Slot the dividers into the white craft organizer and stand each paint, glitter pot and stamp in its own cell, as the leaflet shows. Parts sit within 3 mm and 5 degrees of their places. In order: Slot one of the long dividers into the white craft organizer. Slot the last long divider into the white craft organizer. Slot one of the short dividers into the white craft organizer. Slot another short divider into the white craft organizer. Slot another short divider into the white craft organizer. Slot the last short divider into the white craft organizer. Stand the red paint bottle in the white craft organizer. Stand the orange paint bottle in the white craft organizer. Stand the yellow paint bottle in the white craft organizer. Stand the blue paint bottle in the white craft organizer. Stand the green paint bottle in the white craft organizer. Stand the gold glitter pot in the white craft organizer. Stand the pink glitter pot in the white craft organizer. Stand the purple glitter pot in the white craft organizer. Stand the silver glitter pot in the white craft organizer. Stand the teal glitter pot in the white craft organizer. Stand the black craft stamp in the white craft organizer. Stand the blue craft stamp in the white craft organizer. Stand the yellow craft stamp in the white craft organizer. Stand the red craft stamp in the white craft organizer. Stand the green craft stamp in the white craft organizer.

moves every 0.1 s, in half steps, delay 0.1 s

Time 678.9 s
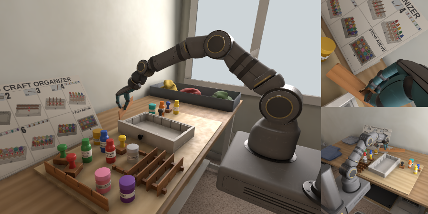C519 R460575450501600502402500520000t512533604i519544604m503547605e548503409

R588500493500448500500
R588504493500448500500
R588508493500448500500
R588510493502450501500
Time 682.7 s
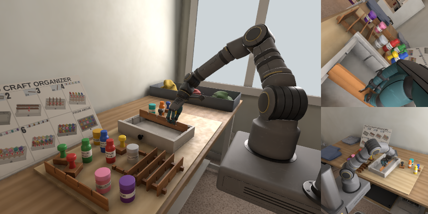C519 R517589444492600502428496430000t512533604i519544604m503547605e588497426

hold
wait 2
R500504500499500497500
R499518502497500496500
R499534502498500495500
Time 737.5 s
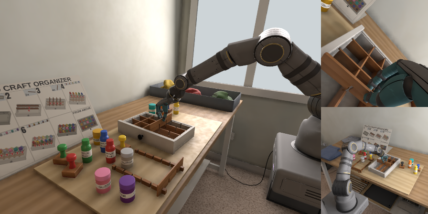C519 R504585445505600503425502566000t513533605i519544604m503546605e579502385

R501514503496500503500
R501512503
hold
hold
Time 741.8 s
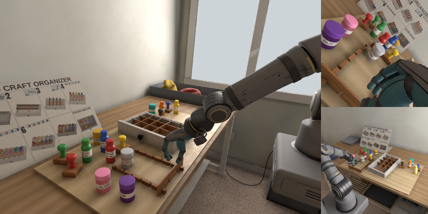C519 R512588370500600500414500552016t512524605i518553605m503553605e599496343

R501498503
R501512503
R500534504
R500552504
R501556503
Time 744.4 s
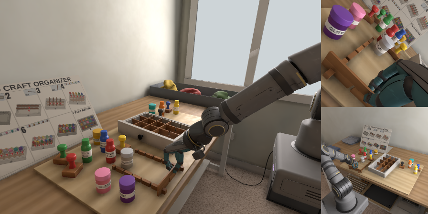C519 R512598370500600500414500552000t513533604i517544604m503545605e594501342

R501414532
R501410564500502500500
R505424596500504500500
R507442617
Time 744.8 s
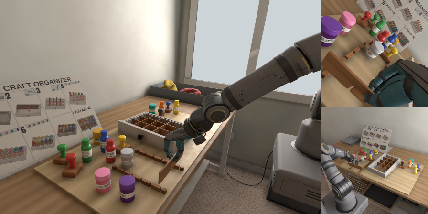C519 R512587374500600500414500552000t512533604i517544604m503545605e598495345

R508460632500506500500
R507474638
R508484641500506500500
R507490643
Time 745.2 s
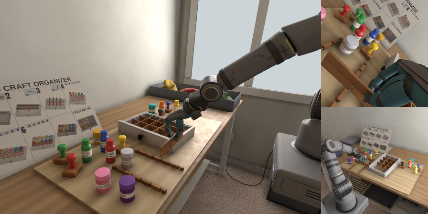C519 R513579393500600500416500554000t512533604i517544604m503545605e597489357

R507494643500506500500
R508496641499506502500
R509498639
R508502632499504502500
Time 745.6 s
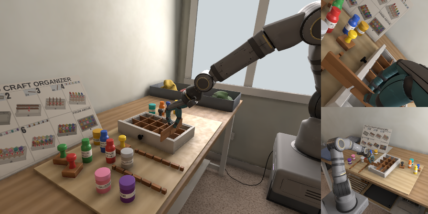C519 R514578415500600500417500556000t512533604i517544604m503545605e594488372

R508508611500504500500
R505512583
R505510550
hold
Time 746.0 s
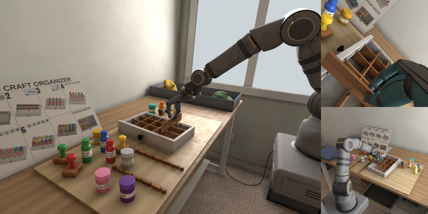C519 R515579434500600500418500558000t512533604i517544604m503545605e592489384

R501502510
hold
hold
hold
hold
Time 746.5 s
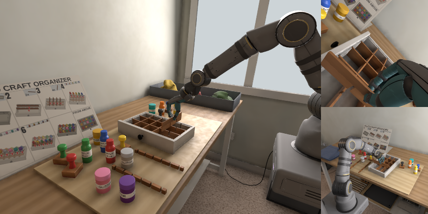C519 R515580437500600500419500558000t512533604i517544604m503545605e592490386

R500500500
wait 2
R501504498501502498500
R499506497506508494500
R499508497508508493500
R498510499
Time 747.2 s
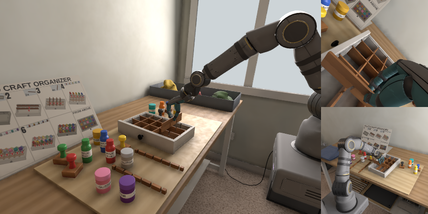C519 R515581436502600501420501560000t512533604i517544604m503545605e591490385

R500512500504504497500
R500514500
R500514500
R500514500
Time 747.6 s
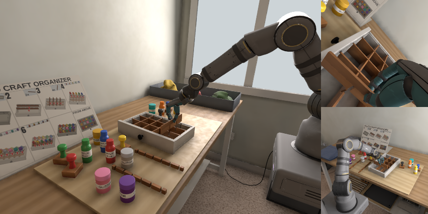C519 R515583436503600503421501562000t512533604i517544604m503545605e588492382

R500514500
R500516500
R500516500
R500516500497500501500
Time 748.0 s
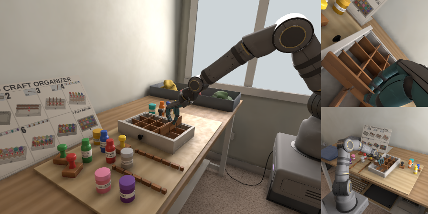C519 R515585436503600503421501562000t512533604i517544604m503545605e587493382

R501514503
R499512502
R500508500
hold
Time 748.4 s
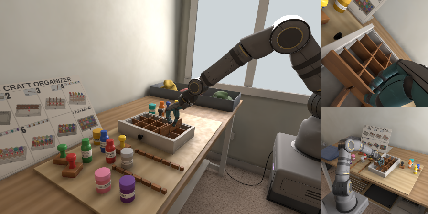C519 R515588436503600502421501562000t512533604i517544604m503545605e586494383

hold
hold
R498522499505500496500
R498540499509500491500
R497550496509500491500
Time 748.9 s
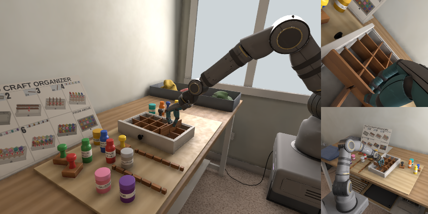C519 R515589436503600503421501562000t512533604i517544604m503545605e586494383

R499544497
R500528500504500497500
hold
hold
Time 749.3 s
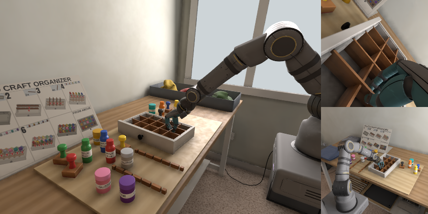C519 R515596436507600507422501562000t511533604i517544604m503545605e581499381

R502504501
hold
hold
R501504503500502500500t500502500i500495498m501500500
R501502503t499500500i500500501m500499500
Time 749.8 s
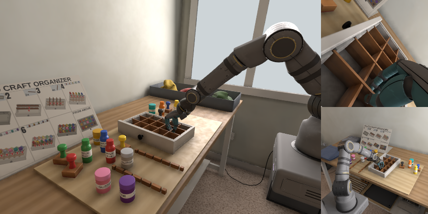C519 R515596436507599507421501562000t511533604i517544604m503545605e581499380

Rt500499500i500501500m500501500
R500496500500502500500i500502500m499502500
R498472495t501499499i500502499m500503499
R492446485499500502500t500498500i500503500m500503500
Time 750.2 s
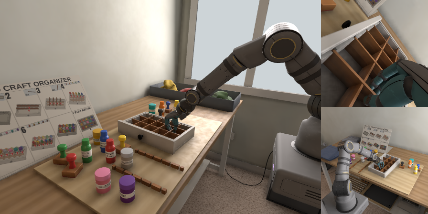C519 R515596436507599507422501563003t511530605i518545604m503547605e581499380

R477432454496500503500t501492500i500510501m500510500
R463434425495500504500t501487500i500516501m500514500
R451444398495502504500t501487500i500514501m500513500
R444454385495504504500m501508500
